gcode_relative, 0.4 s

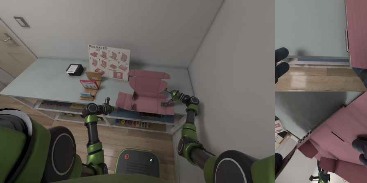R 587 -138 855, 5 88 -48, -73 -29 -61, 107, tips 0 -66 145, 12 52 147, -12 63 147. L 462 264 830, 59 1 -81, -5 -100 -5, 92, tips 0 55 145, 12 -54 147, -12 -54 146. Base. Head 7 54. Camera 102 8 1586, 58 7 -81, 12 -99 0

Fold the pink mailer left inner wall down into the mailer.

T1 G91 G1 X0.3 Y0.5 Z0.4 A0.0 B-0.3 C0.1 S111.1
T2 G91 G1 X-0.2 Y-25.3 Z19.0 A-14.6 B3.2 C3.2 S92.6
